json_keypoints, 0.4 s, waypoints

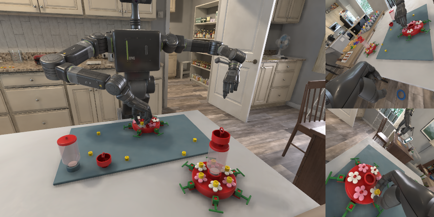R 420 -58 70, 0 0 -100, 7 100 0, 19, tips 15 29 125, 24 64 126, 7 64 125, -10 41 62, -22 40 56. L 412 413 164, 0 -1 -100, -70 71 -1, 16, tips 15 -25 125, 15 -69 125, 6 -43 74, -10 -41 65, -22 -39 60. Base. Camera 1160 -195 462, -87 29 -39, 31 95 2
{"right": {"points": [419.5, -57.7, 190.1, 418.4, -77.2, 70.1, 421.2, -37.9, 70.1], "thumb": [15.1, 29.4, 125.1], "index": [23.7, 63.8, 125.7], "middle": [6.8, 63.8, 125.5], "ring": [-10.0, 41.4, 62.2], "little": [-22.0, 39.9, 56.4]}, "left": {"points": [412.4, 414.1, 284.1, 399.8, 426.2, 164.0, 425.1, 400.4, 164.2], "thumb": [14.7, -24.9, 124.7], "index": [15.0, -68.8, 125.2], "middle": [6.4, -43.4, 74.3], "ring": [-10.1, -40.7, 65.5], "little": [-21.6, -39.3, 59.6]}, "base": [0.0, 0.0, 0.000]}

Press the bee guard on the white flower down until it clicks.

{"right": {"points": [418.2, -56.4, 196.1, 417.3, -76.0, 76.1, 420.1, -36.6, 76.2], "thumb": [15.2, 29.5, 125.1], "index": [23.6, 64.4, 125.7], "ring": [-9.9, 40.3, 65.4], "little": [-21.4, 38.8, 59.3]}, "left": {"points": [412.3, 414.1, 284.2, 399.7, 426.2, 164.1, 425.0, 400.4, 164.3], "thumb": [14.8, -24.9, 124.8], "index": [14.4, -69.3, 125.2], "middle": [6.3, -43.7, 73.9], "ring": [-10.2, -40.8, 65.6], "little": [-20.7, -39.3, 58.9]}, "base": [-0.1, -0.1, 0.000]}
